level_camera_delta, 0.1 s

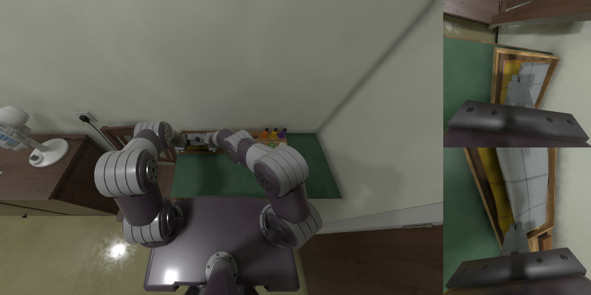R -45 798 519, 1 89 45, 0 -45 89, 2. L -224 798 520, 0 90 44, 0 -44 90, 2. Base. Head 0 58. Camera 847, 0 85 53, 100 0 0

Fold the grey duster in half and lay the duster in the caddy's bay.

R500503499498500501501 L500502499498500500501 B500500500
